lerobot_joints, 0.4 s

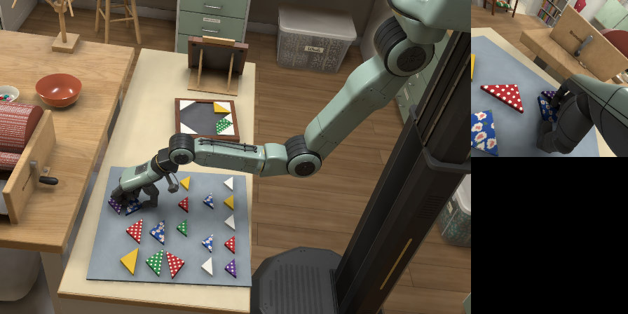R joints -7 18 80 -3 -61 5, 706 83 13, 0 0 -100, 100 4 0, 22, tips 22 28 129, 23 84 130, 8 52 84, -13 48 74. Torso joints 671. Base. Camera 514 1056 1169, -6 -73 -68, -99 -4 13
{"j1.pos": -6.6, "j2.pos": 18.3, "j3.pos": 79.8, "j4.pos": -3.0, "j5.pos": -61.0, "j6.pos": 4.8, "grip.pos": 19, "thumb_x.pos": 22.3, "thumb_y.pos": 27.5, "thumb_z.pos": 128.8, "index_x.pos": 22.5, "index_y.pos": 84.1, "index_z.pos": 130.3, "middle_x.pos": 8.1, "middle_y.pos": 52.4, "middle_z.pos": 83.8, "ring_x.pos": -13.2, "ring_y.pos": 48.5, "ring_z.pos": 74.2, "t1.pos": 670.8, "forward.pos": 0.0, "left.pos": 0.0, "turn_left.pos": 0.0}

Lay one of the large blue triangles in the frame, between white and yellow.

{"j1.pos": -6.6, "j2.pos": 18.4, "j3.pos": 80.8, "j4.pos": -3.0, "j5.pos": -62.3, "j6.pos": 4.7, "grip.pos": 16, "thumb_x.pos": 22.3, "thumb_y.pos": 30.0, "thumb_z.pos": 127.8, "index_x.pos": 22.6, "index_y.pos": 81.3, "index_z.pos": 129.7, "middle_x.pos": 8.1, "middle_y.pos": 53.4, "middle_z.pos": 80.4, "ring_x.pos": -13.2, "ring_y.pos": 50.3, "ring_z.pos": 70.7, "t1.pos": 670.7, "forward.pos": 0.1, "left.pos": 0.0, "turn_left.pos": 0.0}
